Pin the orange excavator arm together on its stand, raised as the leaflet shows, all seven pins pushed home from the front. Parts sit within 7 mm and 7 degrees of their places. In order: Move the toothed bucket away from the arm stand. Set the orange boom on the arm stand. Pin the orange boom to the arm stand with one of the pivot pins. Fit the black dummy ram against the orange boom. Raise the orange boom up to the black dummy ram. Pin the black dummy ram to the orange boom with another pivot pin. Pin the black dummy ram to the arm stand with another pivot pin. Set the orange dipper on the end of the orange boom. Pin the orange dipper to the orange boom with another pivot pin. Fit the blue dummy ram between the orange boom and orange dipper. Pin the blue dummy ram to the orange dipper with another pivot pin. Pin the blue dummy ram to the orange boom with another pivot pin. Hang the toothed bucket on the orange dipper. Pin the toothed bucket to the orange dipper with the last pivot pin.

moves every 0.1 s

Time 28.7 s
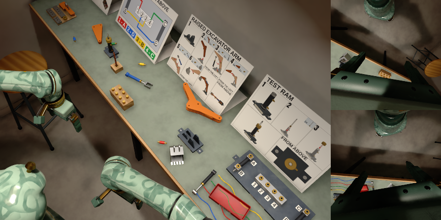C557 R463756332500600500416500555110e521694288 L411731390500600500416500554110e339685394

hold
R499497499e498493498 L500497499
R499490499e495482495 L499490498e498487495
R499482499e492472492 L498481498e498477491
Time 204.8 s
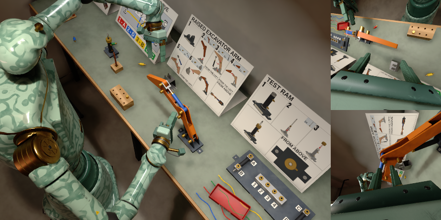C557 R507767421537506593504600492023e452752306 L488755486507585448433542561084e414698526

L500523519494465515500
L502527516495466515500e494513505
L505531513495465514500e495516504
L508536510495464514500e499516501
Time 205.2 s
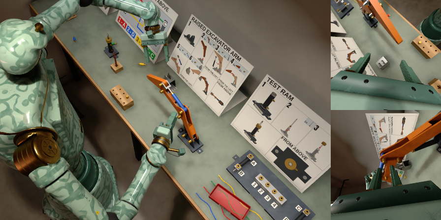C557 R507767421537506593504600492023e452752306 L489768492516583447404526513084e411704529

L511540507496464514500
L514544504496464513500
L516548502497465511500
L517548500497467509500
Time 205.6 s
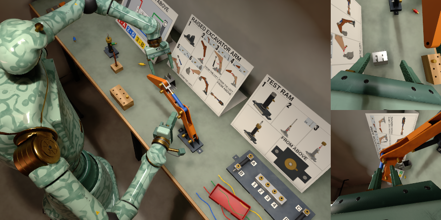C557 R507767421537506593504600492023e452752306 L495788494526585454409506460084e414711526

L515540498498472507500
L512529498499480505500
L507515498500490502500
L502505499500497500500
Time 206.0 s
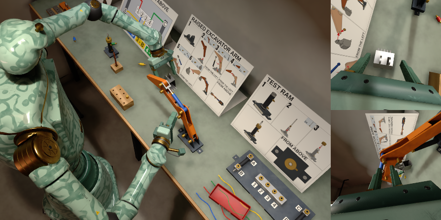C557 R507767421537506593504600492023e452752306 L500799494531586459421499438084e419717522

hold
hold
hold
hold
L498497505501499500492
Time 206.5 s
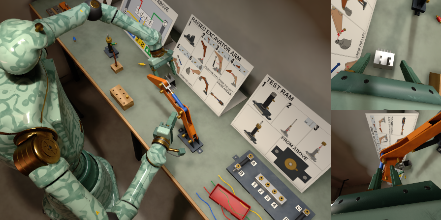C557 R507767421537506593504600492023e452752306 L500799494532586459421500438084e419717522

L496496510501498501500
L496497507
hold
hold
L500499500
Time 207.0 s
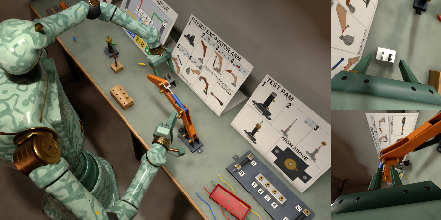C557 R507767421537506593504600492023e452752306 L498798496532586460422499437076e418715523

hold
hold
hold
L500505500501500500497
L499511501
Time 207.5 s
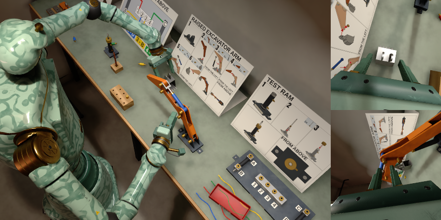C557 R507767421537506593504600492023e452752306 L499800496531587461422500437073e418716523

L499516501500499500500
L500518500
L500519499
L500518499
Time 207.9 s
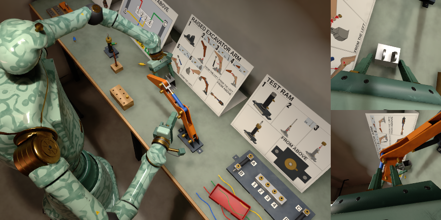C557 R507767421537506593504600492023e452752306 L499808496532586461423500437073e419721520

L500511500
hold
hold
L499500500500500500460
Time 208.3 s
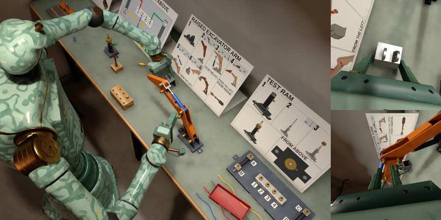C557 R507767421537506593504600492023e452752306 L499810496532586461423500437071e420724519

L499500500500500500460
L500499500500500500460
L500499500500500500490
L500499500500500500490
L500499500500500500490
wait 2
